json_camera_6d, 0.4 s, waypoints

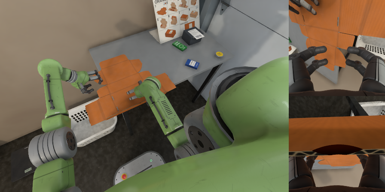R -34 -26 815, -24 5 97, -89 39 -24, 113, tips 18 -64 146, 18 64 146, -18 64 147, -18 -63 147. L -277 -66 753, 39 15 91, -76 62 22, 46, tips 18 31 131, 18 -31 130, -18 -31 131, -18 31 130. Base. Camera 1514, 0 -51 -86
{"right": {"position": [-0.034, -0.026, 0.815], "rotation": [0.385, 0.921, 0.050, -0.892, 0.386, -0.237], "gripper": 0.113, "thumb": [0.018, -0.064, 0.146], "index": [0.018, 0.064, 0.146], "middle": [-0.018, 0.064, 0.147], "ring": [-0.018, -0.063, 0.147]}, "left": {"position": [-0.277, -0.066, 0.753], "rotation": [0.526, 0.773, -0.355, -0.757, 0.616, 0.220], "gripper": 0.046, "thumb": [0.018, 0.031, 0.131], "index": [0.018, -0.031, 0.130], "middle": [-0.018, -0.031, 0.131], "ring": [-0.018, 0.031, 0.130]}, "base": [0.000, 0.000, 0.000]}

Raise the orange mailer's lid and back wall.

{"right": {"position": [-0.034, -0.016, 0.828], "rotation": [0.395, 0.918, 0.037, -0.891, 0.392, -0.230], "gripper": 0.112, "thumb": [0.019, -0.063, 0.147], "index": [0.018, 0.064, 0.147], "middle": [-0.018, 0.064, 0.147], "ring": [-0.018, -0.064, 0.147]}, "left": {"position": [-0.316, -0.116, 0.824], "rotation": [0.812, 0.515, -0.276, -0.488, 0.857, 0.163], "gripper": 0.046, "thumb": [0.018, 0.031, 0.131], "index": [0.018, -0.031, 0.130], "middle": [-0.018, -0.030, 0.131], "ring": [-0.018, 0.031, 0.130]}, "base": [0.000, 0.000, 0.000]}
